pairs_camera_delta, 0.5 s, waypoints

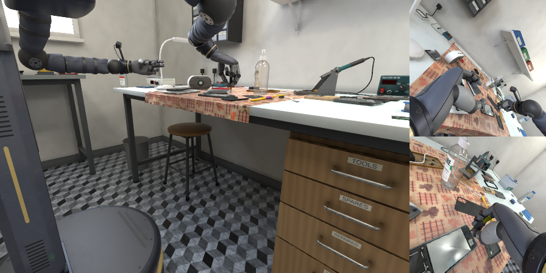R 105 -218 858, 15 93 33, 99 -12 -12, 2, tips 15 39 123, 24 58 125, 5 53 123, -9 40 59, -21 40 54. L -229 -357 1012, 85 15 -50, -53 25 -81, 35, tips 15 -22 124, 24 -72 125, 6 -72 125, -10 -40 66, -22 -39 59. Base. Camera 856, 0 -96 -29

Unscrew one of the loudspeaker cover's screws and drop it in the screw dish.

R: position x=+0 y=+5 z=+1 rotation rx=-0.2 ry=-0.1 rz=+0.2 grip=-2 thumb thumb_x=+2 thumb_y=+15 thumb_z=-6 index index_x=-2 index_y=-11 index_z=-4 middle middle_x=+0 middle_y=-3 middle_z=-2 ring ring_x=-1 ring_y=+1 ring_z=-2 little little_x=+0 little_y=+1 little_z=-2 | L: position x=+1 y=+0 z=+1 rotation rx=+0.0 ry=+0.0 rz=+0.0 grip=-1 thumb thumb_x=+0 thumb_y=+0 thumb_z=+0 index index_x=+0 index_y=+0 index_z=+0 middle middle_x=+0 middle_y=+0 middle_z=+0 ring ring_x=+0 ring_y=+0 ring_z=+0 little little_x=+0 little_y=+0 little_z=-1 | base forward=+0 left=+0 turn_left=+0.0
